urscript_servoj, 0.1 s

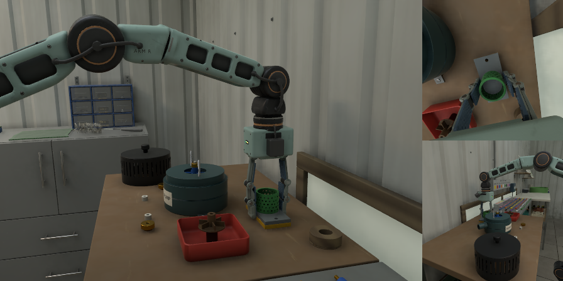R joints 0 61 12 48 -11 72 -80, 700 60 25, 0 0 -100, 100 0 0, 58. Torso joints 278. Camera 409 -653 326, 22 96 -19, 97 -23 -2
servoj([-0.0026, 1.0561, 0.2122, 0.8418, -0.1900, 1.2575, -1.4027])
rq_move(148)
set_torso([0.278])

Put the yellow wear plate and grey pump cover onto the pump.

servoj([-0.0054, 1.0171, 0.2162, 0.8267, -0.1859, 1.3093, -1.4018])
rq_move(165)
